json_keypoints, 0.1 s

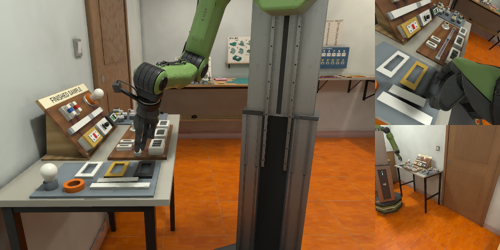R 316 -347 913, 27 -7 -96, -87 -44 -21, 32, tips 15 23 124, 24 71 125, 6 71 125, -10 40 66. Base. Camera 935 102 1200, -87 -41 -28, -42 91 -1
{"arm": {"points": [282.9, -337.8, 1028.5, 338.4, -335.4, 919.0, 292.6, -358.2, 907.8], "thumb": [15.1, 23.2, 124.1], "index": [23.6, 70.7, 125.2], "middle": [6.0, 70.5, 124.9], "ring": [-10.1, 39.9, 65.8]}, "base": [0.0, 0.0, 0.000]}

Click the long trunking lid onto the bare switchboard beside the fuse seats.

{"arm": {"points": [281.3, -337.2, 1028.9, 337.0, -335.0, 919.5, 291.3, -357.9, 908.2], "thumb": [15.2, 23.1, 124.1], "index": [23.6, 70.3, 125.2], "middle": [6.0, 70.7, 125.0], "ring": [-10.1, 39.9, 66.3]}, "base": [13.4, 0.5, 0.077]}
